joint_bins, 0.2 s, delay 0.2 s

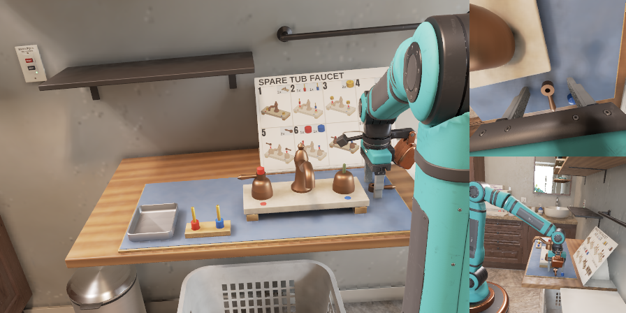R joints 16 1 117 0 61 82, 603 -159 785, 0 0 -100, 99 -14 0, 74. Camera -289 292 1364, 90 -8 -44, -14 -99 -9

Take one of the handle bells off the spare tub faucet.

122 120 121 128 143 153 172
